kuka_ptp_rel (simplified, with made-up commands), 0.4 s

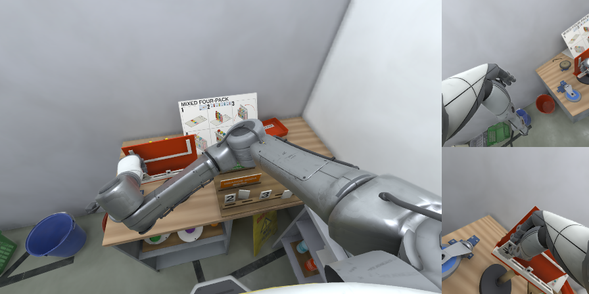R joints 70 4 -95 99 10 -98 106, 538 202 1065, 35 -2 -93, 93 14 35, 0, tips 17 40 135, 25 55 135, 7 56 135, -11 53 131. L joints -4 83 50 126 92 -100 30, 418 531 1414, 0 0 -100, -100 0 0, 104, tips 9 10 133, 25 -112 135, 7 -113 135, -11 -113 131. Torso joints 911. Base. Head -12 48. Camera 131 -12 1608, 65 -14 -75, -21 -98 0

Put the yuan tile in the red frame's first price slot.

R: PTP_REL {A1 0.21, A2 -0.37, A3 -4.29, A4 -1.88, A5 -6.03, A6 -0.02, A7 3.13}
R: GRIP(0.2)
R: SET_middle({middle_x -1.0, middle_y -0.5, middle_z 0.2})
L: PTP_REL {A1 -0.01, A2 -0.01, A3 -0.16, A4 -0.10, A5 -0.09, A6 0.12, A7 -0.09}
